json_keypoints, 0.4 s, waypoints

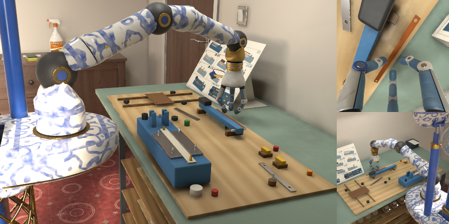R 674 108 47, 0 0 -100, 100 1 0, 32, tips 0 -24 147, 21 12 146, -20 12 147. Base. Camera 18 -1032 470, 32 89 -32, 94 -33 2
{"arm": {"points": [674.4, 108.4, 167.3, 648.0, 108.2, 47.4, 699.9, 108.5, 47.2], "thumb": [0.0, -24.2, 147.0], "index": [20.9, 12.1, 146.4], "middle": [-20.3, 11.8, 146.6]}, "base": [0.0, 0.0, 0.000]}

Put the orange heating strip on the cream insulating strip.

{"arm": {"points": [676.0, 107.0, 141.3, 649.8, 106.8, 21.3, 701.6, 107.1, 21.2], "thumb": [0.0, -23.8, 146.4], "index": [21.2, 12.1, 146.5], "middle": [-20.6, 12.1, 146.6]}, "base": [0.0, -0.2, 0.000]}
